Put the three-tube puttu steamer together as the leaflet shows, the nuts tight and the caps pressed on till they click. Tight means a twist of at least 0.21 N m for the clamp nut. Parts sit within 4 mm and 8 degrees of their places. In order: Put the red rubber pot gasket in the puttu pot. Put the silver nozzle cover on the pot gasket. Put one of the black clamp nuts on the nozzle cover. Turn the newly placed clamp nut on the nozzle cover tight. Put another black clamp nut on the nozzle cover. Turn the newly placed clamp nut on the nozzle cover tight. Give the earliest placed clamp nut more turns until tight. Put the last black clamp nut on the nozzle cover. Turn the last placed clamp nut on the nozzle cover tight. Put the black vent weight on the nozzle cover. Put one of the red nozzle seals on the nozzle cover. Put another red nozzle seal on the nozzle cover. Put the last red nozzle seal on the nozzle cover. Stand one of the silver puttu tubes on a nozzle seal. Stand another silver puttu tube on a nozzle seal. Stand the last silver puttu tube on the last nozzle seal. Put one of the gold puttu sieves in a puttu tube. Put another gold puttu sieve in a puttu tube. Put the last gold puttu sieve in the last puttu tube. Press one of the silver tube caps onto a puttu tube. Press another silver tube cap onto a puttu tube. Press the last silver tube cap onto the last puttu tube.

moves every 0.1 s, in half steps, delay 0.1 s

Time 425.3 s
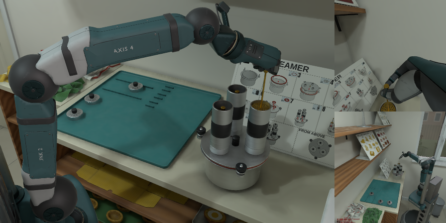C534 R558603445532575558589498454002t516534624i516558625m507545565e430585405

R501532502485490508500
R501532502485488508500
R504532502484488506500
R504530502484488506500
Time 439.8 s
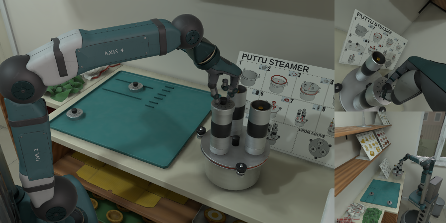C534 R533624447500600500594500533006t516532624i516562625m507545562e425585404

R500522500
R502528499
R502532499
R503534500
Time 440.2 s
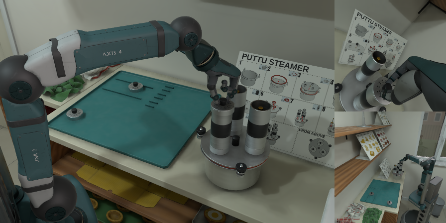C534 R533625447502600501594498533006t516532624i515562625m507545562e424585404

hold
hold
R503526500t500506498i501493498
R503518500t500501500i500500501
R503512500t500498500i500502500
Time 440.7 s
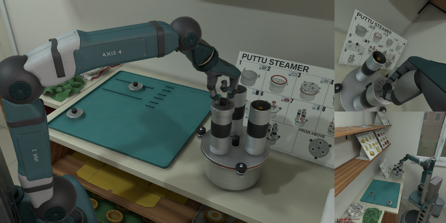C534 R533625447501600501594498533006t516532624i515562625m507545562e424585404

R501504502t500496500i500505500
R495488510498496501500t500491500i500509500m500500502
R486474526498492501500t500490500i500510500m500497504
R471490555500484500500t500493500i500505500m500498508
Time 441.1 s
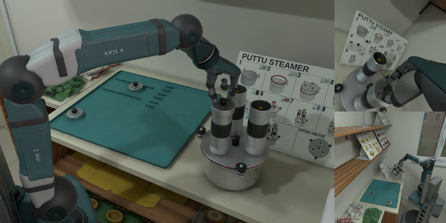C534 R533623448500600500594499535016t515526624i515569625m507545563e424585404

R459520581500478500500t500498500i500501500m500499507
R451538596500474500500i500499500m499500506
R447542600500474500500m499501504
R445542601501474502500
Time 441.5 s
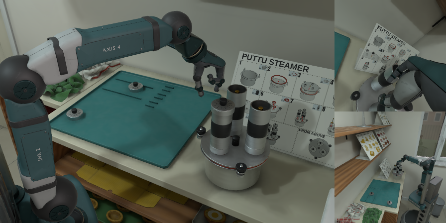C534 R526626462501600500588500547021t515522624i515572625m506543571e424585404

R444544603501474502500
R445544604501474502500m500500501
R444542603503474500500
R442544604503474500500
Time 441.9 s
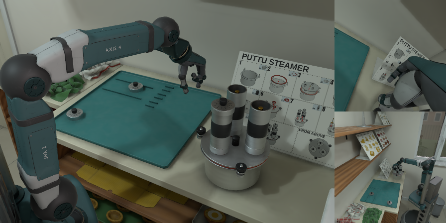C534 R514636484500600499576500565021t515522624i515572625m506543574e426585405

R442544604501476502500
R444544603501476502500
R444542603503478500500
R444542603503478500500
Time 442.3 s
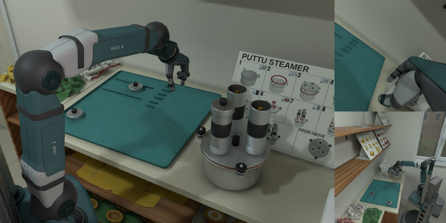C534 R503645504500600499564500577020t515522624i515572625m506543574e430585411

R444544603501478502500
R444544603500480500500
R442544601501480502500
R442542601503482500500
